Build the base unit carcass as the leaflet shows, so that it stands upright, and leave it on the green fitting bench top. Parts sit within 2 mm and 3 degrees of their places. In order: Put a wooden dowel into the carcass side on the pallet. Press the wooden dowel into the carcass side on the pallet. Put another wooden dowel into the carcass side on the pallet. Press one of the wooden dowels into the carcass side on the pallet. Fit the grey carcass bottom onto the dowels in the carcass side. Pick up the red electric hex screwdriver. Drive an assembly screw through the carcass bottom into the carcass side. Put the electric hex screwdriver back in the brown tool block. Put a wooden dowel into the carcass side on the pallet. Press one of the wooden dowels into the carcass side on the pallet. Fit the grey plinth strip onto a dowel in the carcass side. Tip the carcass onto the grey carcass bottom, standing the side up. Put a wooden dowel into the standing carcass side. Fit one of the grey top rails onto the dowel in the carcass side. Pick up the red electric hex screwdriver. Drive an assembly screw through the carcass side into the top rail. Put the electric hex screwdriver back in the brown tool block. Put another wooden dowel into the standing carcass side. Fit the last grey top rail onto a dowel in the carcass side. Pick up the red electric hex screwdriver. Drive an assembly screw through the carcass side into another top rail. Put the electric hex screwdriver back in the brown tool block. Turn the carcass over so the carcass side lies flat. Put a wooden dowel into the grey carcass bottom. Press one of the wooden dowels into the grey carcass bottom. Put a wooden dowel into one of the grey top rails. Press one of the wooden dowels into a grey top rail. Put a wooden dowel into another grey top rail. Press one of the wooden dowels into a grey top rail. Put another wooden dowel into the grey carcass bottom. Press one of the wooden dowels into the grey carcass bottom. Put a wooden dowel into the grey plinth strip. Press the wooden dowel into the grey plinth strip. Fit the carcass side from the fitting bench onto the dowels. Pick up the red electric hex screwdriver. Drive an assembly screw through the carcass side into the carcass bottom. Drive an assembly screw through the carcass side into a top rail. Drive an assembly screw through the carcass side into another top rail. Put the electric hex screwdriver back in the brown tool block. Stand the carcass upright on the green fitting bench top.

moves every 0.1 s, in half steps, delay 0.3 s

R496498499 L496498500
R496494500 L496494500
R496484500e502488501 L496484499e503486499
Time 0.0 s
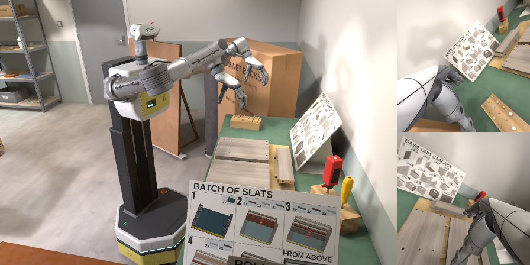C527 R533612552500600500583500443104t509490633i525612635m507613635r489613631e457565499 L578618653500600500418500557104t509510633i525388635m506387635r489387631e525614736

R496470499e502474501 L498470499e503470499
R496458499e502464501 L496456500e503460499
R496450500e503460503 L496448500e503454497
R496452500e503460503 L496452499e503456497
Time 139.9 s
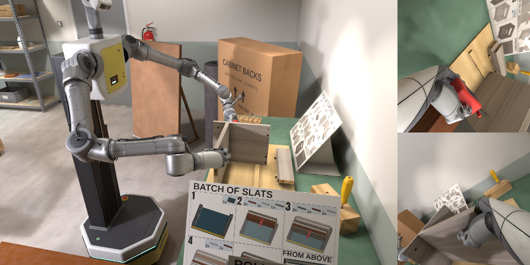C527 R515640495525531592597499474009t517538634i524564635m506564635r489564631e391616471 L540659587479493402463408514035t514475633i529424636m507424635r489434630e477603693

Rt503548471 L493494484t498450478i490531488r500505499
Rt503548471 L493494484t499450478m499519493r500496501
Rt503547471 Lt499450478i491533487r500493502
Rt503548471i496473486 L491494484t499451477i493535486r500495501
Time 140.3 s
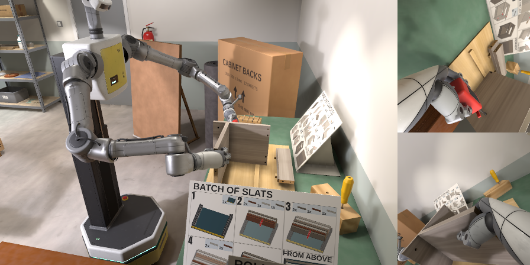C527 R515640494525531592597499474009t517538634i524564635m506564635r489564631e391616471 L540659587479493402463408514035t514475633i530424636m507424635r489438629e477603693

Rt503548471 Lt499451478r500502499
Rt503548471 Lt499452478r501504499
Rt503548472 L493494484t499450477i488532487
Rt503548472 Lt500449477i487530488m497518494r500499501
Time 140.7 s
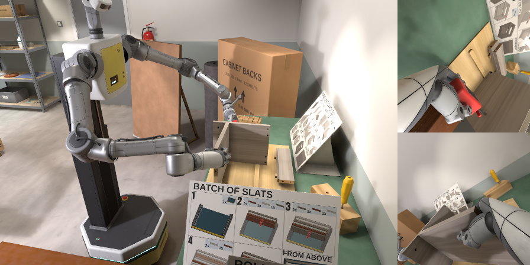C527 R515640494525531592597499474009t517538634i526563635m506564635r489564631e391616471 L539659586479493402463408514035t514475633i533425635m508424635r489433630e477603693

Rt503548472i495474487r499491496 L493496484t500450477i491533486r500494502
Rt503548471 Lt500451478i499538485m500519493
Rt503548471 L493494484t499453479m501521492
Rt503548471 L493494484t498454479e505498487
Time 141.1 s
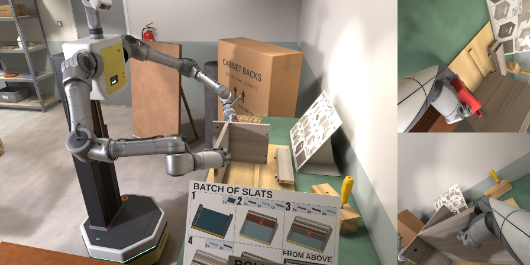C527 R515640494525531592597500474009t517538634i526563635m506564635r489564631e391616471 L539659586479493402463408514036t515474633i521421636m505424635r488438629e477603693

Rt503548471i496473486 L493494484t498453479i496538485m500521492r500498500e505498487
Rt503548471 Lt498453479m499520492r500502499e502504488
Rt502548471 L491494484t498453479r500504499
Rt502548471 Lt498453479r500505499
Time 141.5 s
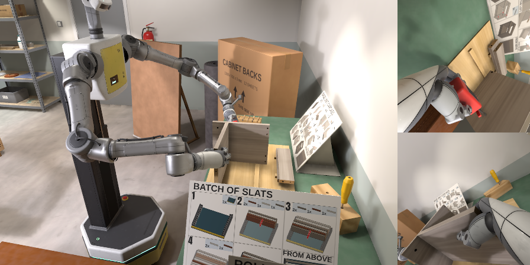C527 R515640494525531592597499474009t517538634i525563635m506564635r488564631e391616471 L539659585479493402463408514035t515474633i527422636m508423635r489434631e478602692

Rt502548471 Lt499452479r500501500
Rt502548471 Lt499452479r500496501
Rt502548471 Lt499452479
Rt502548471 Lt499452479
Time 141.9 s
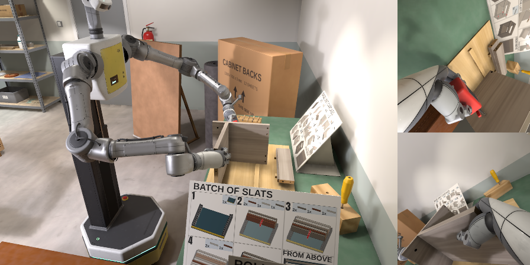C527 R515640494525531592597499474009t517538634i524563635m506564635r488564631e391616471 L539659585479493402463408514035t515474633i527422636m507423635r489437630e478602692

Rt502548471 Lt499452479r500502499
Rt502548471 L492494486t498452479r500504499
Rt502548471 L493494484t499452479
R499500513t502548471 L494496487t499452479r501500500
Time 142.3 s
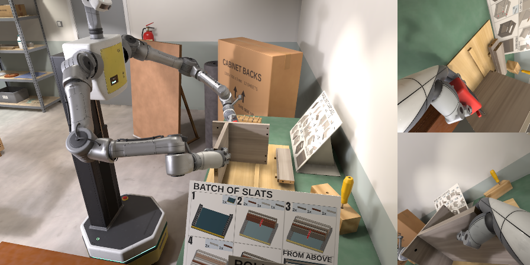C527 R515640495525531592597499474009t517538634i524563635m506564635r488564631e391616471 L539659585479493402463408514035t515474633i527422636m507424635r489434630e478602692

R500500511t502548472 L495496490t499452479m499519493r500496501
Rt502548471 Lt499452479
Rt502548471 Lt499452479r500498500
Rt502548471 Lt499452479r500502499
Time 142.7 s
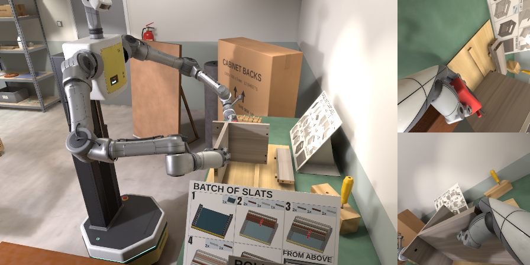C527 R515640494525531592597499474009t517538634i524563635m506564635r488564631e391616471 L539659585479493402464408514035t515475633i527423636m507424635r489436630e478602692

Rt501548471 L495494490t499452479r500504499
Rt501548472 Lt499452479r500504499
Rt501548472 Lt499452479r501500500
Rt501548471i497474487r501491496 L494496489t499452479r501495501
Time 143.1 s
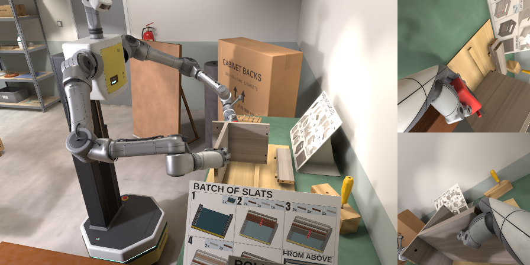C527 R515640495525531592597499474009t517538634i524563635m506564635r488565631e391616471 L539659584479493402464408514036t515475633i526422636m507424635r489436629e478602692

Rt501548471 Lt499452479
Rt501548471 Lt499452479r500499500
Rt501548471 Lt499452479r500502499
Rt501548471 L496494488t499452479
Rt501548471r500492497 Lt499452479r500501500
Rt501548471 Lt499452479
Rt501548471 L494496487t499452479r500499501
Rt501548471 Lt499452479r501497501
Rt501548471 Lt499452479r501496501
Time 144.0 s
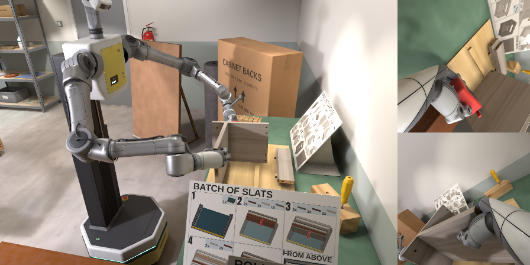C527 R515640494525531592597499474009t517538634i524563635m506564635r489565631e391616471 L539659584479493402464408514036t514475633i526422636m507424635r489438629e478602691

Rt501548471 L495494485t499452479
Rt501548471 Lt499452479r500498501
Rt500548471 Lt499452479r500501500
Rt500548471m499484492 Lt499452479i494538484
Rt500548471 Lt499452479r500499500
Rt500548471 Lt499452479r501497501
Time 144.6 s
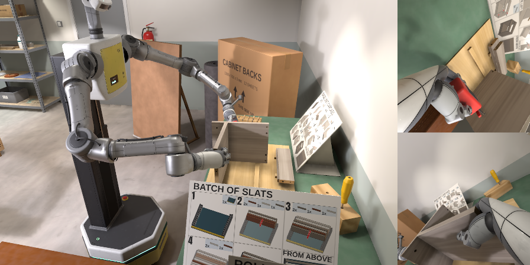C527 R515640494525531592597499474009t517538634i524563635m506564635r489565631e391616471 L539659584479493402464408514036t514475633i527422636m507424635r489436629e478602691

Rt500548471 Lt499452479r501498501
Rt500548471 Lt499452479r501500500
Rt500548471 Lt499452479
Rt500548471 Lt499452479r500499500
R500502511t500548471 L494494487498500493500t499452479
R499502508t500548471 L494494493503500508500t499452479r501500500
R498500506t500548471 L496496499507502522500t499452479r500501500
R499500504t500547471i497474487 L498496499507502526500t499452479r500502499
R497500501t500547472 L497496503508502529500t500451478r500501500
Rt500547471m500485493 L498494506510502530500t500450478r500497501
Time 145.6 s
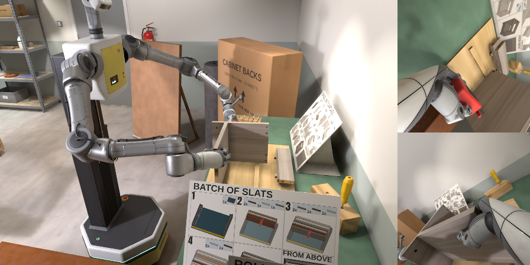C527 R515640494525531592597499474009t517538634i524563635m506564635r489565631e391616471 L539659584479494402472405512035t514475633i528423636m507424635r489436629e480600689

Rt499547471 L499496508509502527500t501450478i492535485m498518493
Rt499547471 L501496509504502517500t501450478
Rt499547472 L500498511t501450478r500501500
Rt499547472 L501498513t501450478i493536485r500503499
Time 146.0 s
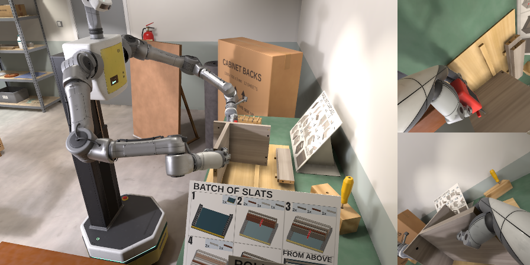C527 R515640494525531592597499474009t517538634i524564635m505564635r489564631e391616471 L539659585479495402495400506035t514476633i529425635m508424635r489436630e482597684

Rt499547472 L501498515t501450478r500502500
Rt499547472 L501498515t501450478m499519493r500499501
Rt499547471 L501498515t501450478r500497501
Rt499547472 L500498511t501450478r500495501
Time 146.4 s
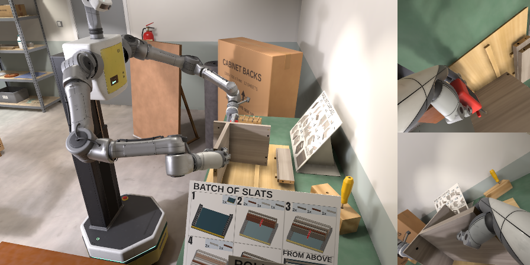C527 R515640494525531592597500474009t517538634i524564635m506564635r489564631e391616471 L540659587479495402500400505036t514475633i526424635m507424635r489436630e482597685

Rt499547472 Lt501451478
Rt499547472 Lt501451478r500499500
Rt499547471 Lt501451478r500504499
Rt499547471 L497496503499500497500t501451478r500505499
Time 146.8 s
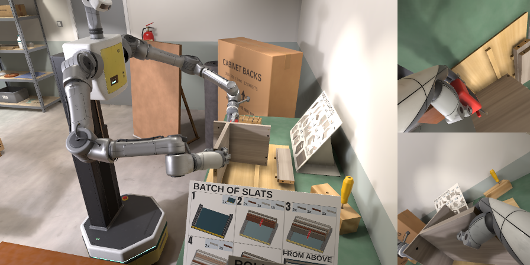C527 R515640494525531592597500474009t517538634i524564635m506564635r489564631e391616471 L540659590479495402500400505035t514475634i525424635m508424635r489434630e482597685

Rt499547472 L500496511497500490500t501451478r500502500
Rt498547472 L503498520496498483500t501450478r500496501
Rt498547471 L505498526493498480500t501450478r500494501
R498494506497500501500t498547471 L504496527493500478500t501451478r500496501
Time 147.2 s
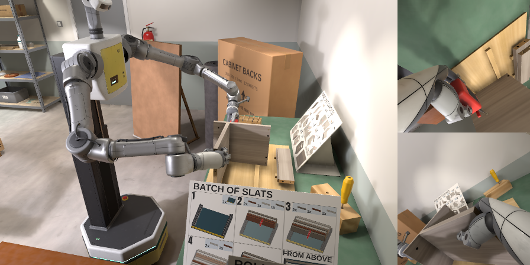C527 R515640494525531592597500474009t517538634i524564635m506564635r489564631e391616471 L540659590478495403496400506036t514475634i525424635m508424635r489436630e481598687

R504478519488500504500t498547472 L502486529498502478500t501451478r500503499
R508458535478500507500t498547471e506440468 L500470528502506477500t501451478r500507498e501476524
R512438552471500508500t498548471 L497452531509512478500t501451478r500504499
R514434563466502510500t498547471 L498436533514518475500t501450478r500499500
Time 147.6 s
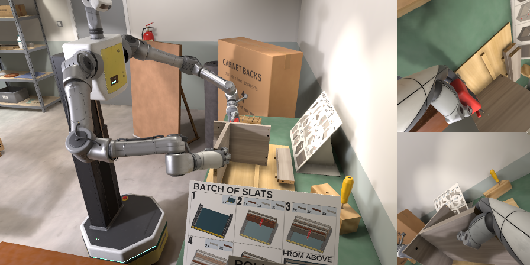C527 R515639495524534591597500474009t517538634i524564635m505564635r489564631e391614469 L542659595477496403480402509035t514475634i525424635m508424635r489433630e479599694

R516436570461502511500t498547471 L497430535516520474500t501450478r500493502
R516442575462500509500t498547471 L496430533516520474500t501450478r500495501
R518450580464500510500t498547471 L497430531516520474500t501451478r501500500
R520456581466500510500t498547472 L495428530516520474500t501451478r501507498
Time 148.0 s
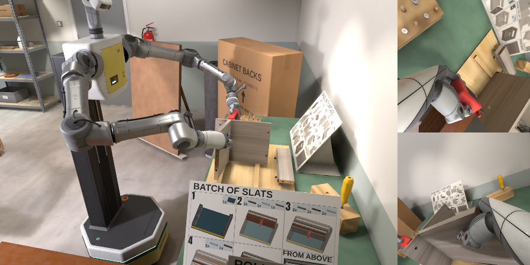C527 R518628508521557579597500474009t517538634i524564635m505564635r489564631e394593461 L541647603467511406463407503035t514475634i525424635m508424635r489435630e480586701

R521464583466500510500t498547472 L495428530516520474500t501451478e502440516
R522470586463500512500t498547472 L495430530516520474500t501450478r500502499e498440516
R524478589463502512500t498547472 L494430532516520474500t501450478r500496501e496446516
R523484590463500512500t498547472 L494430532516522474500t501450478e497448514
